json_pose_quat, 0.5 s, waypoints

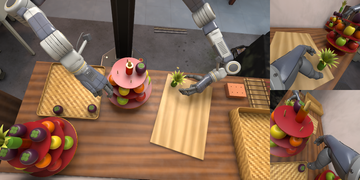R 591 -33 222, 7 -3 -100, 41 91 0, 77, tips 15 1 124, 24 92 125, 6 93 125, -10 40 65, -22 39 59. L 462 388 71, -26 -75 -61, -94 33 0, 78, tips 15 0 125, 24 -93 125, 6 -93 126, -10 -40 66, -21 -39 60. Base. Camera 820 94 809, -37 3 -93, -6 100 6
{"right": {"position": [0.591, -0.033, 0.222], "rotation": [0.038, 0.212, 0.977, -0.009], "gripper": 0.077, "thumb": [0.015, 0.001, 0.124], "index": [0.024, 0.092, 0.125], "middle": [0.006, 0.093, 0.125], "ring": [-0.010, 0.040, 0.065], "little": [-0.022, 0.039, 0.059]}, "left": {"position": [0.462, 0.388, 0.071], "rotation": [0.359, 0.521, -0.731, 0.254], "gripper": 0.078, "thumb": [0.015, 0.000, 0.125], "index": [0.024, -0.093, 0.125], "middle": [0.006, -0.093, 0.126], "ring": [-0.010, -0.040, 0.066], "little": [-0.021, -0.039, 0.060]}, "base": [0.000, 0.000, 0.000]}

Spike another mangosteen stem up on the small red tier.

{"right": {"position": [0.631, -0.101, 0.088], "rotation": [0.000, 0.212, 0.977, -0.001], "little": [-0.021, 0.039, 0.060]}, "left": {"ring": [-0.010, -0.041, 0.065], "little": [-0.022, -0.039, 0.059]}}
